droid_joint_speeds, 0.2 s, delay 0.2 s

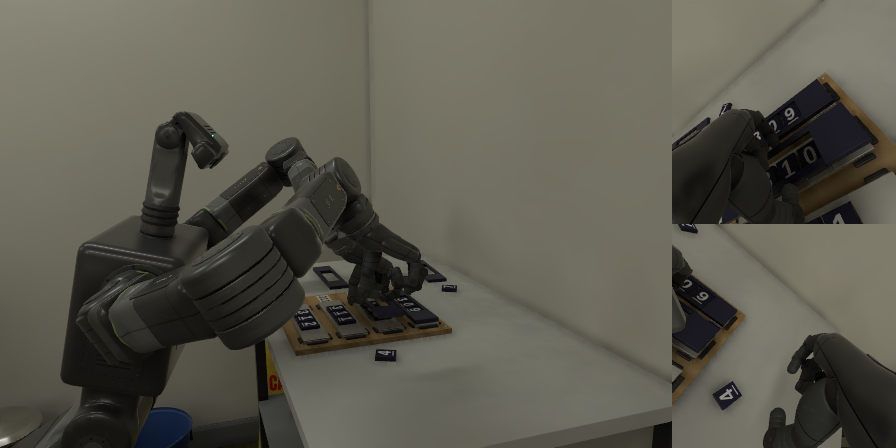R joints 134 49 -90 118 86 -81 59, 490 -151 119, 0 0 -100, 98 20 0, 27, tips 16 17 107, 16 75 108, 7 44 74, -10 41 66, -21 39 59. L joints 142 23 -112 117 81 -77 103, 494 55 37, 0 0 -100, -98 -18 0, 28, tips 16 -18 107, 16 -77 108, 6 -45 63, -10 -42 56, -22 -42 51. Torso joints 134. Base. Camera 330 -958 404, 8 98 -19, 100 -9 -3

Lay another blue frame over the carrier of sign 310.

[0.00, 0.00, 0.00, 0.00, 0.00, 0.00, 0.00, 0.72, 0.000, 0.000, 0.000, 0.000, 0.000, 0.000, 0.000, 0.000, 0.000, 0.000, 0.000, 0.000, 0.000, 0.000, 0.000, -0.02, 0.00, -0.01, 0.01, -0.02, 0.01, 0.02, 0.86, 0.000, 0.000, 0.000, 0.000, 0.000, 0.000, 0.000, 0.000, 0.000, 0.000, 0.000, 0.000, 0.000, 0.000, 0.000, 0.000, 0.000, 0.000, 0.00]
